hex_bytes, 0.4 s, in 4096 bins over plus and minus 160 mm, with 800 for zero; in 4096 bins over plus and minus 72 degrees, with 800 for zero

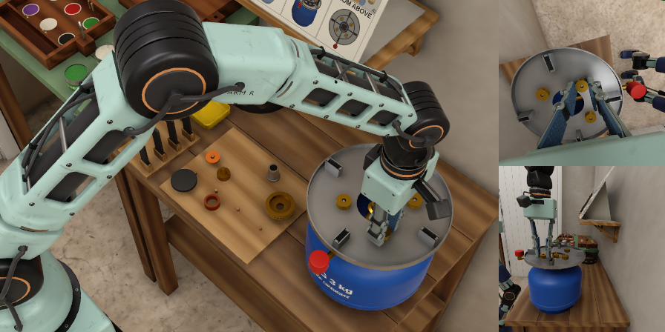R 195 974 552, 0 100 0, -69 0 -73, 24. Camera 1214, -2 82 57, 100 2 0

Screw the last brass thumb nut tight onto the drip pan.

7F37FD8047F87F7DAFFF8
